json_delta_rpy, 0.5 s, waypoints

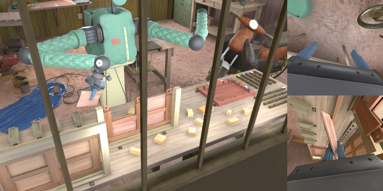R 752 -488 291, 8 -49 -87, 90 40 -14, 13. L 247 766 283, 0 0 -100, 0 100 0, 110. Base. Camera 1906 -812 1038, -73 43 -54, 51 86 0

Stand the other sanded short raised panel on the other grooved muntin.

{"right": {"position": {"x": 86.5, "y": 118.8, "z": 60.5}, "rotation": {"roll": 23.1, "pitch": 2.5, "yaw": -23.5}, "grip": 0.00}, "left": {"position": {"x": 0.1, "y": 0.6, "z": 0.0}}, "base": {"forward": 0.1, "left": 0.0, "turn_left": 0.0}}
